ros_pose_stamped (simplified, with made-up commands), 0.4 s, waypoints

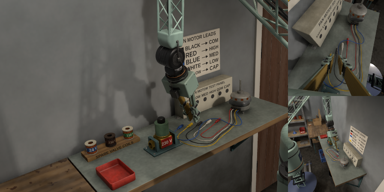R 621 -14 66, 11 -38 -92, -96 -27 0, 19. Base. Camera -372 822 697, 80 -48 -37, -54 -83 -10
pose: {position: {x: 0.6213, y: -0.0137, z: 0.0657}, orientation: {x: 0.780, y: -0.593, z: 0.160, w: 0.121}}
gripper: {position: 0.0190}
base: {forward: 0.0000, left: 0.0000, turn_left: 0.000}

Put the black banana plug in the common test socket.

pose: {position: {x: 0.6198, y: -0.0138, z: 0.0274}, orientation: {x: 0.782, y: -0.590, z: 0.161, w: 0.120}}
base: {forward: 0.0000, left: -0.0002, turn_left: 0.000}
